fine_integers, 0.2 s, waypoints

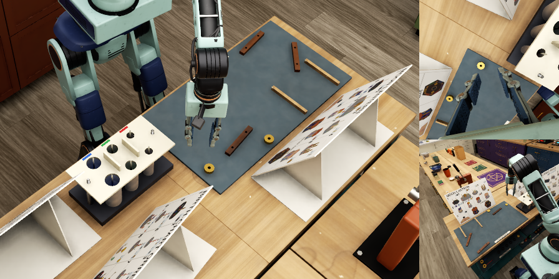R 579 -104 163, 0 0 -100, -61 -80 0, 42. Base. Camera 1296 -801 1539, -41 42 -81, 62 78 9
57855,-10372,16308,-29752,10052,0,4232,0,0,0

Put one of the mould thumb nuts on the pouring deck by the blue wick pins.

58477,-9589,13308,-30473,7532,76,4232,19,41,0
